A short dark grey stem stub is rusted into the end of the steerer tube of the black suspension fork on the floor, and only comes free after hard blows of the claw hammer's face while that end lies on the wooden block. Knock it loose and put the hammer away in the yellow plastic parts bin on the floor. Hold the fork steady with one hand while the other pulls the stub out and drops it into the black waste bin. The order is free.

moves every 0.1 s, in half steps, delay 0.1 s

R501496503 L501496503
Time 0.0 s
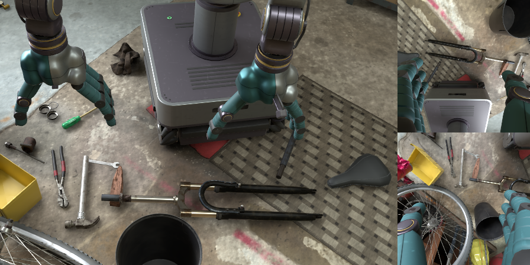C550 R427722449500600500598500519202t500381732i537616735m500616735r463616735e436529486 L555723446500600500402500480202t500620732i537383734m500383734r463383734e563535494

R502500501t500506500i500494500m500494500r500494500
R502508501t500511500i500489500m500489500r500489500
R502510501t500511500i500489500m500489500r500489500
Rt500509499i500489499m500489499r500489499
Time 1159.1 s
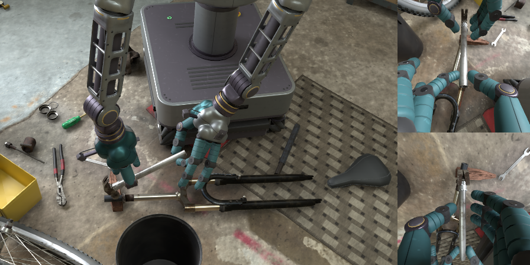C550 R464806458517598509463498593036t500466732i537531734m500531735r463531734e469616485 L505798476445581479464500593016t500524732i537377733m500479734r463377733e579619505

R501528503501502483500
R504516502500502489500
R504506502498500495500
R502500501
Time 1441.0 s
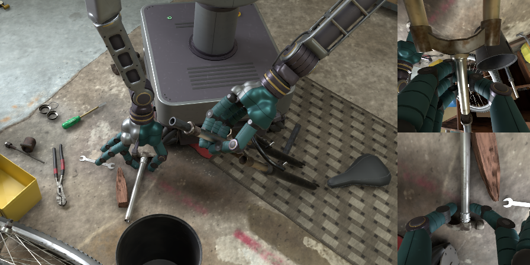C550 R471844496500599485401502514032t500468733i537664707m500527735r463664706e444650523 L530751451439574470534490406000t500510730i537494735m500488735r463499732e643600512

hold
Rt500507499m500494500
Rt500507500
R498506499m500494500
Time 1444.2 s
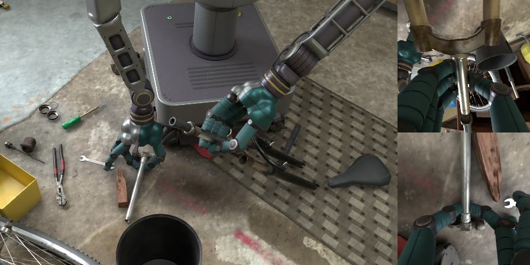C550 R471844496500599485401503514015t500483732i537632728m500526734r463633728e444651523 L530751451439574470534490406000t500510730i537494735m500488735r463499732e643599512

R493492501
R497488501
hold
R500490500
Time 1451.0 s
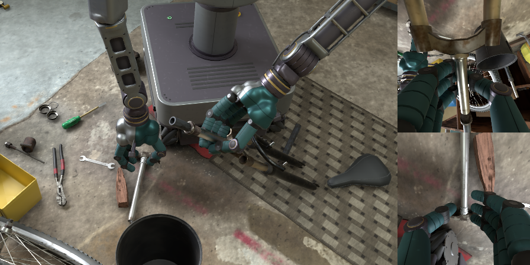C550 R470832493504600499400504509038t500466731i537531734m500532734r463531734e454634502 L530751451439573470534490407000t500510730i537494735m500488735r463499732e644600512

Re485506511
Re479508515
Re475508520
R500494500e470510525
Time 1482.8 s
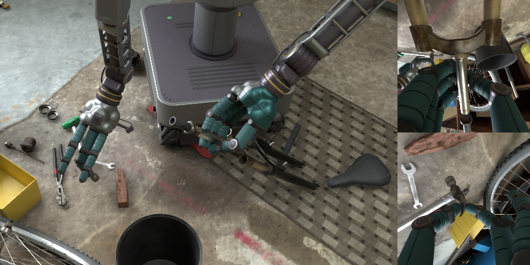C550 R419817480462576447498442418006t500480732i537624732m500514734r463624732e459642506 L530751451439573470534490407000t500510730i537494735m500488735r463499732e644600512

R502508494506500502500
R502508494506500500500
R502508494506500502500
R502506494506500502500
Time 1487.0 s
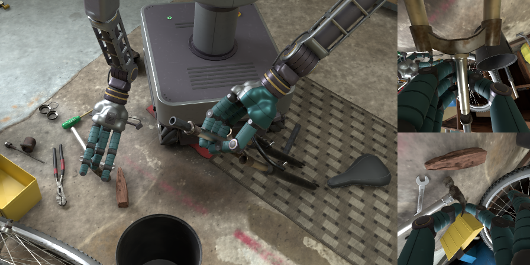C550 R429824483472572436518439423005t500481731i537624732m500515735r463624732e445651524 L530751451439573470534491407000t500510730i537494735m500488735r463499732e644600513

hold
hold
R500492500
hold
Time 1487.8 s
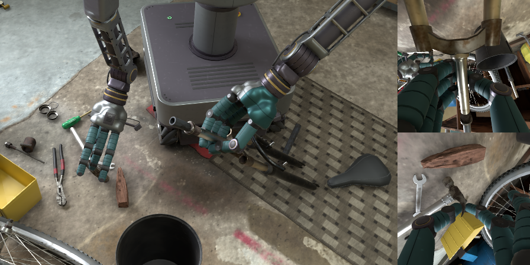C550 R426824481470571437515438423005t500481731i537624732m500515735r463624732e445651524 L530751451439573470534490407000t500510730i537494735m500488735r463499732e644600513

R478498485502512501500
R490498494
R499498502
hold
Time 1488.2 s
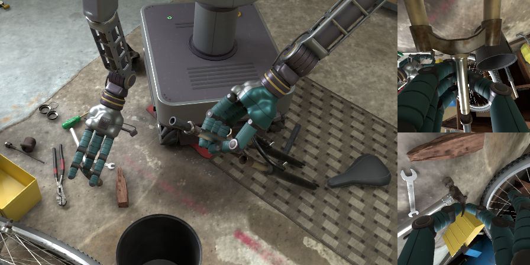C550 R422824478465572439510439422005t500482731i537624732m500515735r463624732e445651524 L530751451439573470534490407000t500510730i537494735m500488735r463499732e644600513

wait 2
Rt500518491m500480492
Rt500515493i500499500m500484494
Rt500512495m500487495
Rt500510496m500488495
Rt500508497m500489496
Rt500507497i500501500m500490496
Rt500506497m500491496
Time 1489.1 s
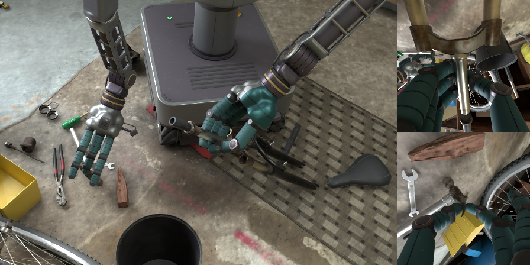C550 R423824479465572439510439422006t500481731i537624732m500516735r463624732e445651524 L530751451439573470534490407000t500510730i537494735m500488735r463499732e644600513

Rm500492497
Rt500506498
Rt500505498
Rm500492497
R501496503
R507496505498498499500m500493497
R510494506498494499500e491508511
R514494508498494499500e484510519
R512494507496494498500e481510525
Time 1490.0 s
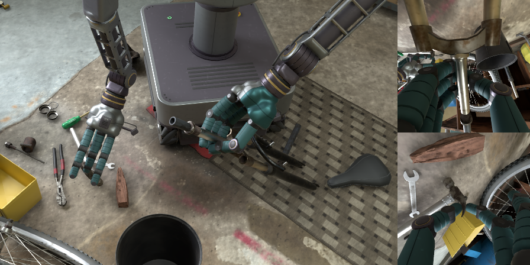C550 R424824479467571438511438422007t500481731i537624732m500516735r463624732e444651524 L530751451439573470534490407000t500510730i537494735m500488735r463499732e644600513

R514494508496494498500e484512524
R514494508496492498500e484512524
R514494508496492498500e484510524
R514494508496492498500e482510527
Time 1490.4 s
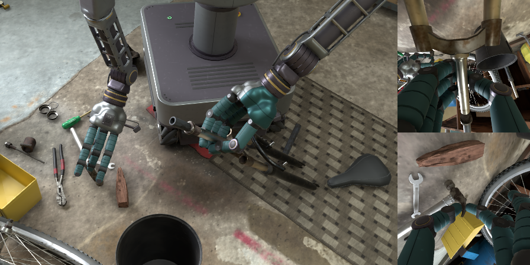C550 R426824481469570436514437424007t500481731i537624732m500516735r463624732e441652528 L530751451439573470534490407000t500510730i537494735m500488735r463499732e644600513

R514494508496492498500e481512531
R515494506496494498500e479510535
R513494505496494498500e478512538
R514494508496492498500e472512547
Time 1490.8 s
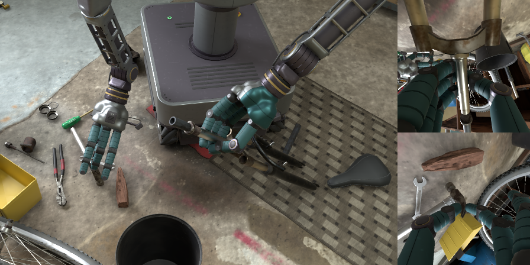C550 R429824483472569433518436426008t500480731i537624732m500516735r463624732e437654534 L530751451439573470534491407000t500510730i537494735m500488735r463499732e644600513

R512494507e464514557
R507492505498494499500e468512552
hold
hold
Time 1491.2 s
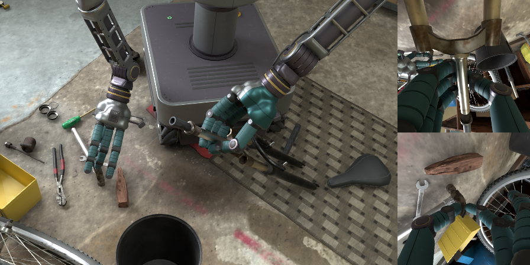C550 R432824484474569432520435427008t500480731i537624732m500516735r463624732e431656543 L530751451439573470534490407000t500510730i537494735m500488735r463499732e644600513

hold
R499494502498500499500
R500494500498500499500
hold
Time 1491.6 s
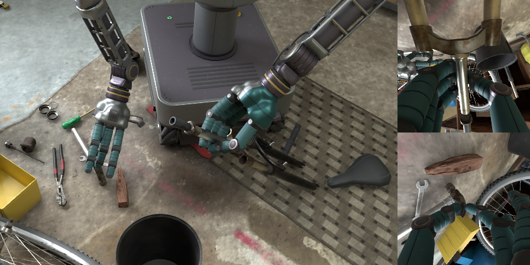C550 R432824484475568431521434427008t500480731i537624732m500516734r463624732e430656545 L530751451439573470534490407000t500510730i537494735m500488735r463499732e644600513

hold
hold
R501492503
Re495504511
Re494504515
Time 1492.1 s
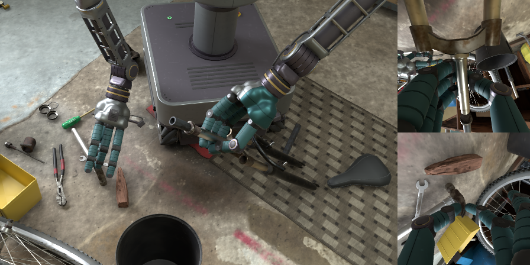C550 R432824484476568431521434428008t500480732i537624732m500516734r463624732e430656545 L530751451439573470534490407000t500510730i537494735m500488735r463499732e644600513

R500494500
hold
hold
hold
R500496500t500503499m500497499
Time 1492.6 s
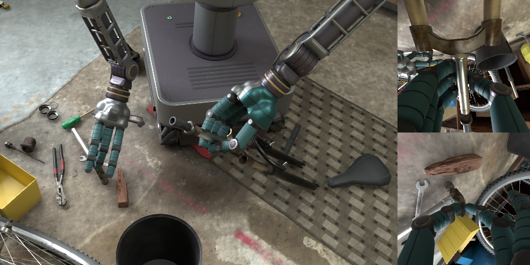C550 R432824484476568431521434428007t500480731i537624732m500515734r463624732e429656547 L530751451439573470534490407000t500510730i537494735m500488735r463499732e644600513

Rt500501500m500499500
Rt500499500m500501500
Rt500498500m500502500
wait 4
Rt500496500i500505498m500505500r500505498
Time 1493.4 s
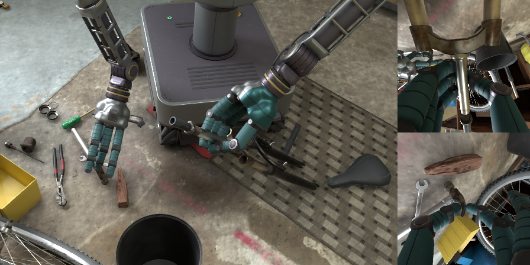C550 R432824484476568431521434428012t500478732i537624732m500518735r463624732e429656547 L530751451439573470534490407000t500510730i537494735m500488735r463499732e644600513

R501494503i500521488r500521488
Ri500522488m500505500r500527484
Rt500499500i500522487r500526483
Ri500520486r500518487
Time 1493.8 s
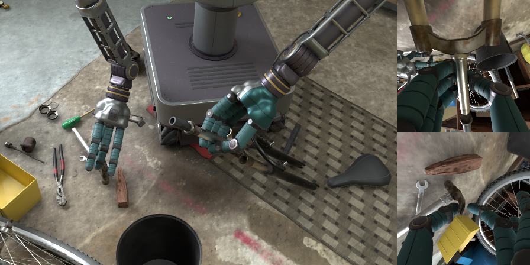C550 R432824484476568431521434428020t500474732i537644722m500523735r463646721e429656547 L530751451439573470534490407000t500510730i537494735m500488735r463499732e644600513

R500496500i500516487r500513490
Ri500512490r500509493
Rr500506495
hold
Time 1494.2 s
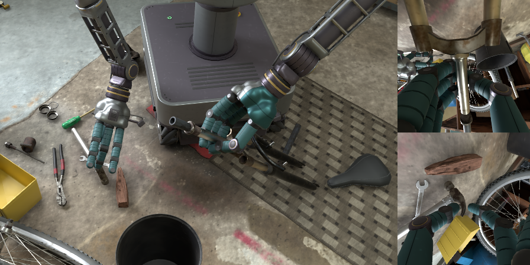C550 R432824484476568431521434428021t500474732i537663708m500523735r463662708e429656547 L530751451439573470534490407000t500510730i537494735m500488735r463499732e644600513

hold
R501492503
R503488508t500498500m500501500
R505484513
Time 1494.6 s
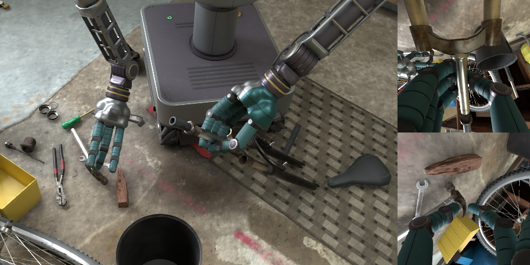C550 R432823484476568431521434428021t500474732i537664707m500523735r463664707e429656547 L530751451439573470534490407000t500510730i537494735m500488735r463499732e644600513

R505480515t500497500m500503500
R505474519m500503500
R507470525t500498500
R513466531t500496500m500504500
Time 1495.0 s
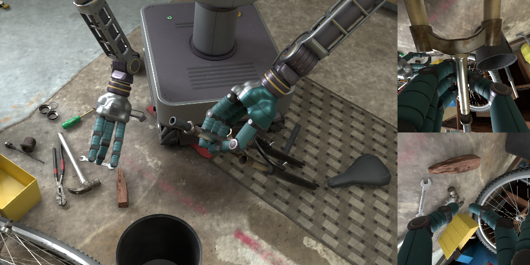C550 R433819488476568431521434427026t500471732i537664707m500526735r463664707e425653546 L530751451439573470534491407000t500510730i537494735m500488735r463499732e644600513

R513460536t500498500m500502500
R516454541t500495500m500505500
R516450545t500498500m500502500
R518452546t500494500m500506500e472486516
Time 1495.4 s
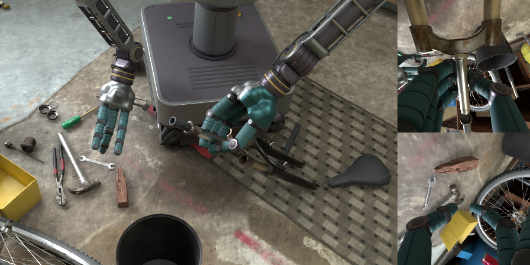C550 R436812496476569432521435427034t500468732i537664707m500530735r463664707e419649546 L530751451439573470534491407000t500510730i537494735m500488735r463499732e644600513

R516456541
R509472525
R503486508496500500500
hold
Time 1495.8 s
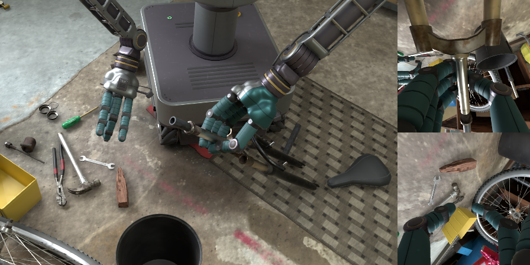C550 R439805503476569432521435427043t500463732i537664707m500534735r463664707e414645548 L530751451439573470534491407000t500510730i537494735m500488735r463499732e644600513

hold
hold
R498474495503498499500t500497500m500503500 L499492502
R497448486507498499500 L496496505501502498500
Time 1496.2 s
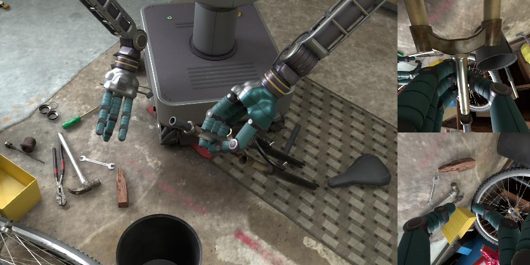C550 R439805503476568431521434428044t500463732i537664707m500535735r463664707e414646549 L530751451439573470534490407000t500510730i537494735m500488735r463499732e644600513

R495418476512498496500 L488502508500504496500
R497404471515496495500 L482508512500504494500i500507497
R494394467515494495500e445386439 L473516513501504492500
R497394466515494495500e453382442 L472522516503506488500t500484493
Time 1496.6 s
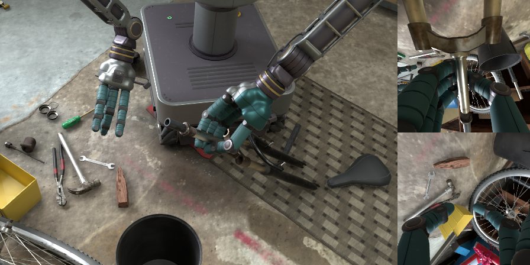C550 R438789499479575437521440422049t500460732i537664707m500537735r463664707e405631539 L526754452440575472532490406000t500510730i537495734m500488735r463500732e640600510

R498392467515494495500 L468526519503508488500
R502392464516494493500 L465528522503508488500i500510496r500503499
R510394461516494493500 L466532525503508488500
R515398459518494494500e498364432 L463532528502508486500
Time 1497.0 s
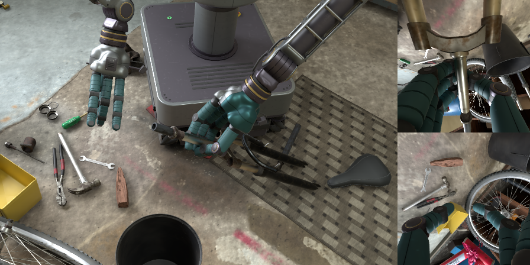C550 R438768492484582446521449417049t500460732i537664707m500538735r463664707e397605526 L519762456443579476526490404000t500510731i537495734m500487735r463499732e626600504

R524400456520494493500e514364430 L468530526502508486500r500504498
R527402455523494492500e528356427 L468526526502508486500
R535402452525492493500e543354427 L476524521501506487500
R538404451525492493500 L478520521502506490500
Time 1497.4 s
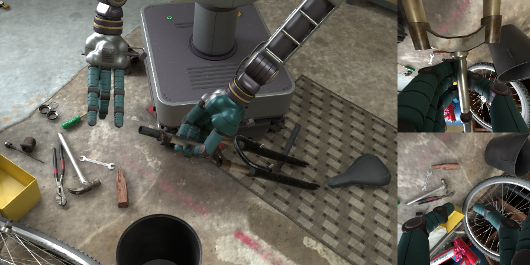C550 R443750484490590457523460411049t500460732i537664707m500538735r463664706e399577513 L512770461448583480521490403000t500510731i537495735m500487735r463499732e609600499

R544410451525492493500 L486512518501504492500
R549420455524494495500 L490504513501504492500
R558434459522494494500 L494496510
R567450463519496495500 L498492504
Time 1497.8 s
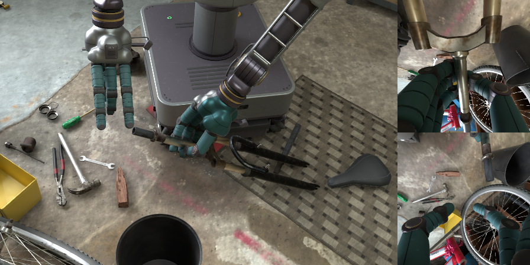C550 R452733475496596471525473407049t500460732i537664707m500538735r463664706e411549500 L509775465451585482518490402000t500510731i537495735m500487735r463499732e599601498

R578468469517496496500e602452440
R589484474512496498500
R598500477509496499500
R601512481507498499500
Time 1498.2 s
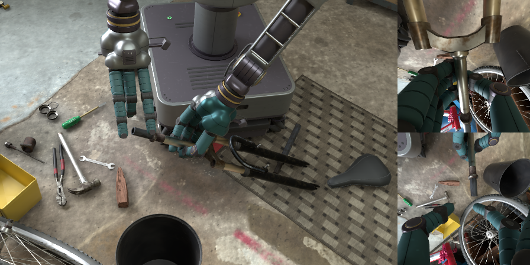C550 R468729468500598481527481406049t500460732i537664707m500538735r463664706e429538489 L508776465451585482518490402000t500510731i537495735m500487735r463499732e596600497

R590522481506498500500 Li500510495
R575532485504498500500
R547542487e547550474
R523550490e517560485
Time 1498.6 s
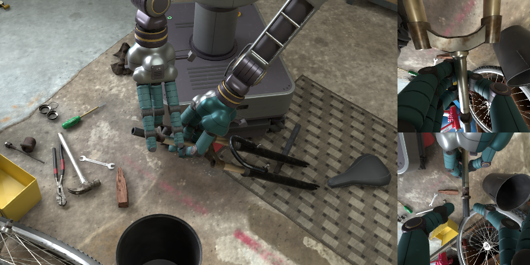C550 R485735465501599485528485405049t500460732i537664707m500538735r463664706e449541479 L508776465451585482518490402000t500510731i537495735m500487735r463499732e596600497

R507548494e499558493
R502538494e493546497
R499518497e494530500
Re493514501
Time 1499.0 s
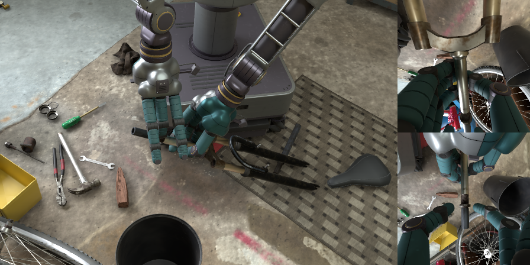C550 R487745463501599485528486405049t500460732i537664707m500538735r463664706e452552476 L508776465451585482518490402000t500510731i537495735m500487735r463499732e596600497

hold
R501496503
hold
R501496503500500500500
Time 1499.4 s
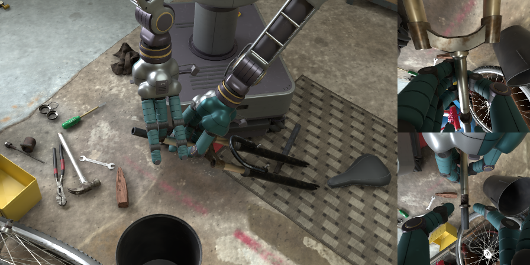C550 R487745463501599485528485405049t500460732i537664707m500538735r463664706e451553477 L508776465451585482518490402000t500510731i537495735m500487735r463499732e596600497

R502498501t500502500m500497500
R506514496t500503499i500499501m500495499r500498502
R512532492501498498500t500502500i500500499m500497500r500501500
R514540493m500499500
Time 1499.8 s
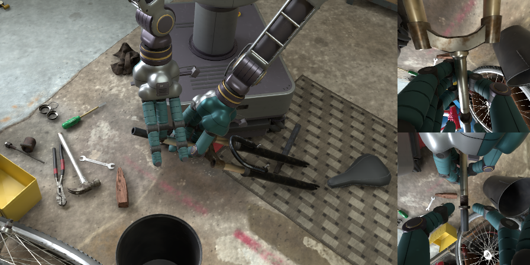C550 R487747462501599485528485405045t500462732i537664707m500535735r463663707e452554476 L508776465451585482518490402000t500510731i537495735m500487735r463499732e596600497

R510538491i500501499
R506532496e503542499
R501522498
R500510500
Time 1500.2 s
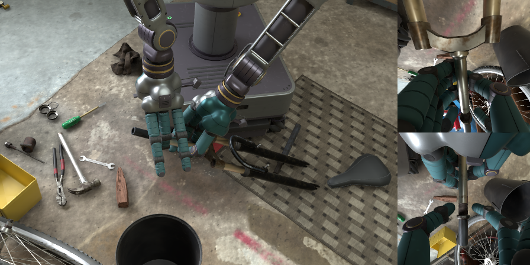C550 R489756461502599486529486405044t500462732i537665706m500534735r463665706e455562475 L508776465451585482518490402000t500510731i537495735m500487735r463499732e596600497

hold
R502496501
hold
hold
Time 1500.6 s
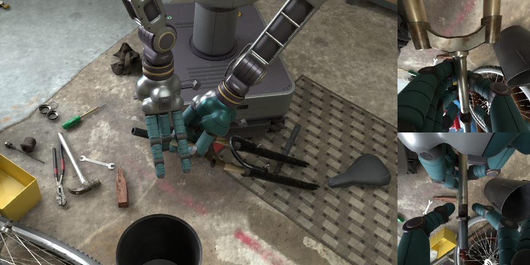C550 R489757460502599485529485405044t500462732i537664706m500534735r463665706e454564475 L508776465451585482518490402000t500510731i537495735m500487735r463499732e596600497

Rt500505500m500495500
hold
Rt500505500m500495500
Rt500505500m500495500
Rt500505500m500495500
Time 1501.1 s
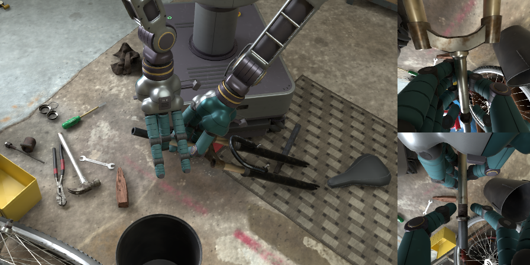C550 R489757460502599485529485405035t500466732i537664706m500530735r463665706e454564475 L508776465451585482518490402000t500510731i537495735m500487735r463499732e596600497

Rt500505500m500495500
Rt500505500m500495500
Rt500505500m500495500
Rt500500499m500495500 Lr500504498
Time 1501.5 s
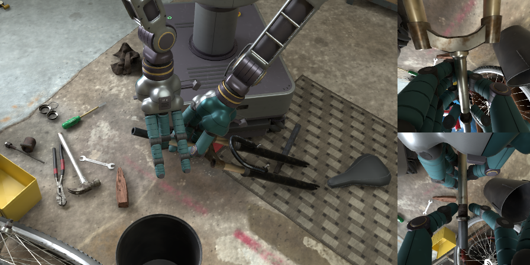C550 R489757460502599485529485405025t500471732i537664706m500524735r463665706e454564475 L508776465451585482518490402000t500510731i537495735m500487735r463499732e596600497

Rt500499500m500495500
Rt500505498i500498501m500494497r500498502
Rt500513496i500492507m500485493r500494505
Rt500520493i500490508m500475489r500490508
Rt500520492i500490508m500473488r500490508
